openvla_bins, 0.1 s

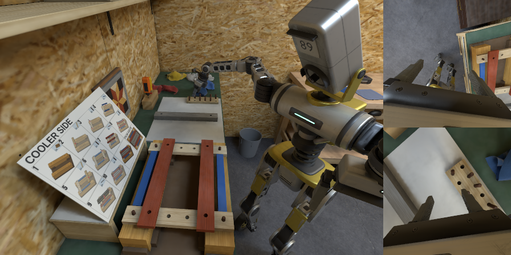R 31 -246 1364, -33 65 69, 46 -53 71, 67. L 293 167 353, 2 80 60, -86 -30 42, 110. Base. Camera 737, -1 -80 -60

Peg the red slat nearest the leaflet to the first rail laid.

128 118 145 130 137 137 156 128 128 128 128 128 128 255 128 128 128
